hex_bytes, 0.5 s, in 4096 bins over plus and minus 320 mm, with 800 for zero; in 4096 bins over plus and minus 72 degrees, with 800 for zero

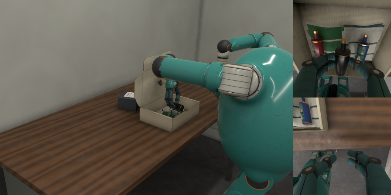R 416 550 1523, 0 100 0, 60 0 80, 26, tips 0 -22 145, 12 21 146, -12 21 146. L 170 617 1444, 17 97 -14, 60 1 80, 30, tips 0 24 145, 12 -23 146, -12 -23 146. Base. Camera 704, 1 38 93, 100 -3 0

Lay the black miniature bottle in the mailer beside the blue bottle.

800800800800800800C9580080080080080080080080080084980690D7FB7FC801BFB80088E83480078A82580078C823800800800
